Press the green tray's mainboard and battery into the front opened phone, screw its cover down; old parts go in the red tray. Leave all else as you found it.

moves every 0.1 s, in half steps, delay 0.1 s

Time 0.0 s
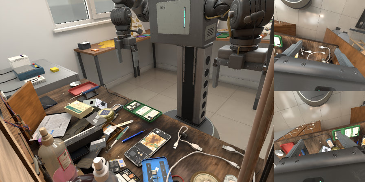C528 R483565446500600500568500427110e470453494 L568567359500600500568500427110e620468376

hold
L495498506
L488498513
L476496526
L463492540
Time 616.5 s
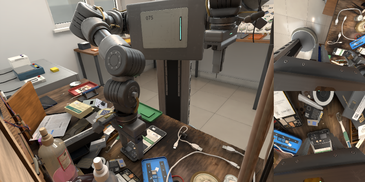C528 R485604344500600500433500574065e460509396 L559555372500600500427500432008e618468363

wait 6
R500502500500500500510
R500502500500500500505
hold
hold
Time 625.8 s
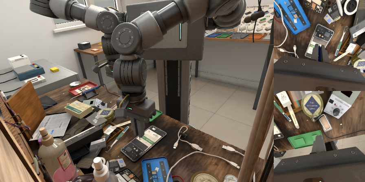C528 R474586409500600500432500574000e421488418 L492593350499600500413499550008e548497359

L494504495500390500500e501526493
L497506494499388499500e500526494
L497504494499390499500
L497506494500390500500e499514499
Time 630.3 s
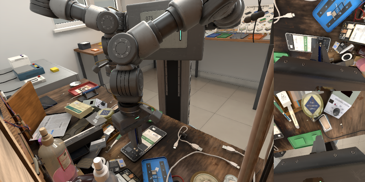C528 R474586409500600500432500574000e421488417 L489598345500600500414500449008e544500361

L501504501500604500500e497504500
L500504500500568500500
hold
hold
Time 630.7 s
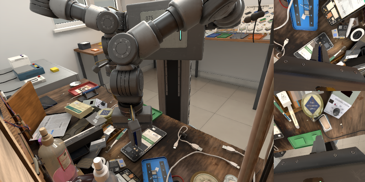C528 R474586409500600500432500574000e421488417 L489598345500600500401500515008e544500361

hold
L500504500500546500500e497504500
L501504501500594500500e497504500
L501504501500618500500e499506499
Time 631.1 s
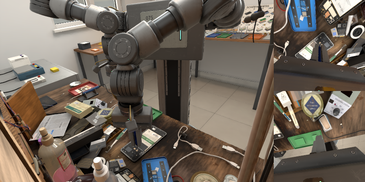C528 R474586409500600500432500574000e421488417 L489598345500600500404500527008e544500361

L500504500500618500500e500502500
L500504500500618500500e500502500
L500504500500618500500e497506500
L500504500500618500500e496502502
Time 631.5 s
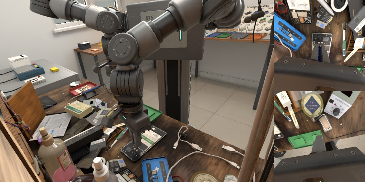C528 R474586409500600500432500574000e421488417 L489598345500600500456500590008e544500362

L500504500500618500500e499498501
L500504500500620500500e500502500
L500504500500618500500e501504499
L500504500500618500500e497504500
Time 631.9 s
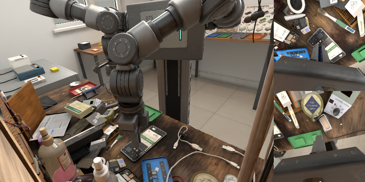C528 R474586409500600500432500574000e421488417 L489598345500600500538500593008e543500362

L500504500500612500500
L500504500500574500500e497496503
hold
hold
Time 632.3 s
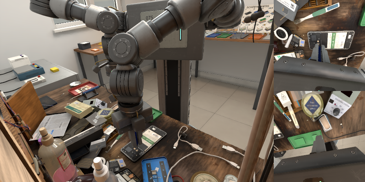C528 R474586409500600500432500574000e421488417 L489598345500600500590500545008e543499362

L500504500500500500500
hold
hold
hold
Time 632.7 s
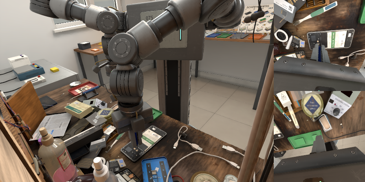C528 R474586409500600500432500574000e421488417 L489598345500600500591500542008e543499362

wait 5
L500500500
L500496500500492500500
L500496500500452500500
L501498501500410500500
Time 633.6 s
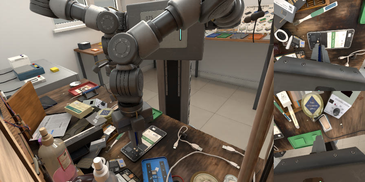C528 R474586409500600500432500574000e421488417 L489598345500600500590500544008e543499362

L501500501500386500500
L500500500500382500500
L499498499500382500500
L500500500500382500500
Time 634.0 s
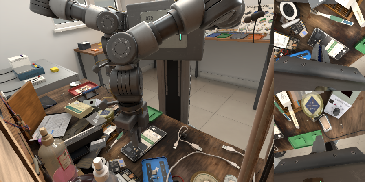C528 R474586409500600500432500574000e421488417 L489598345500600500528500596008e545506359

L501500501500384500500e505516494
L500500500500382500500e503508497
L500500500500382500500e500500500
L500500500500380500500e500500500
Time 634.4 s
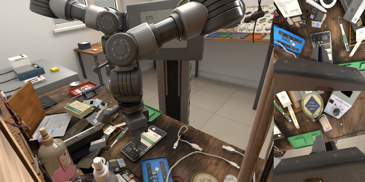C528 R474586409500600500432500574000e421488417 L489597345500600500447500585008e546508359

L500500500500382500500e500500500
L500498500500382500500e500500500
L500500500500382500500e500500500
L500500500500382500500e500500500
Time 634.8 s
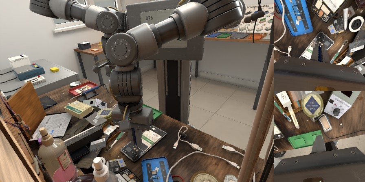C528 R474586409500600500432500574000e421488417 L489598345500600500404500527008e546508358

L500500500500382500500e501504499
L500500500500384500500e500500500
L500500500500384500500e500500500
L500498500500382500500e500500500
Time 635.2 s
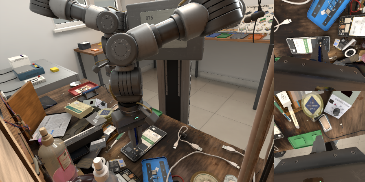C528 R474586409500600500432500574000e421488417 L489598345500600500416500446008e546508358

L501500501500382500500e500500500
L500500500500382500500e499496501
L500500500500382500500e500502500
L500500500500380500500e500502500
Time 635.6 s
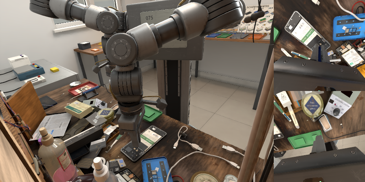C528 R474586409500600500432500574000e421488417 L489598345500600500483500401008e546508358

L501500501500382500500e500500500
L500498500500390500500e500500500
L500502500500430500500
L500506500501472501500
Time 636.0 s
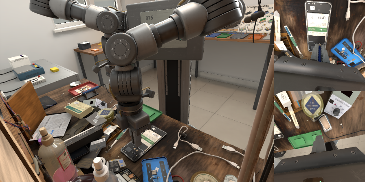C528 R474586409500600500432500574000e421488417 L489597345500600499562499421008e546508358

hold
L500502500500500500500
hold
hold
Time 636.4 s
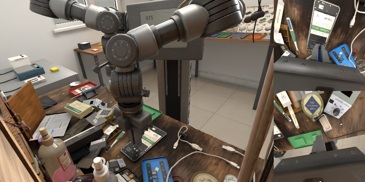C528 R474586409500600500432500574000e421488417 L489598345500600500571500430008e546509358

hold
hold
hold
hold
